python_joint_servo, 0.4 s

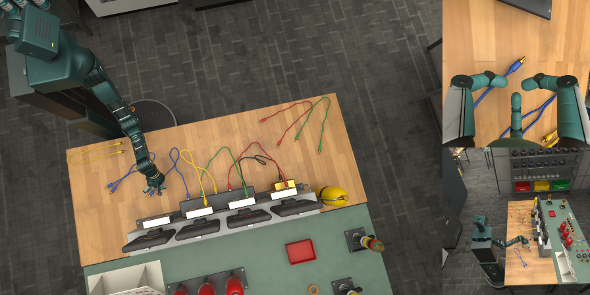R joints 77 22 93 4 -79 119, 131 -508 56, -44 -32 -84, -84 47 26, 24, tips 0 -25 136, 16 9 133, -15 9 133. Torso joints 639. Base. Camera 518 -568 1482, 3 14 -99, 98 -22 0
arm.servo_j([1.340, 0.379, 1.628, 0.072, -1.383, 2.074])
arm.gripper.move(0.024)
arm.move_thumb(0.000, -0.025, 0.136)
arm.move_index(0.016, 0.009, 0.133)
arm.move_middle(-0.015, 0.009, 0.133)
torso.move(0.639)
base.move(0.000, 0.000, 0.000)

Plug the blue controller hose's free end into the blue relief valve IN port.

arm.servo_j([1.329, 0.389, 1.560, 0.041, -1.316, 2.002])
arm.gripper.move(0.035)
arm.move_thumb(0.000, -0.026, 0.136)
arm.move_index(0.022, 0.013, 0.136)
arm.move_middle(-0.022, 0.013, 0.137)
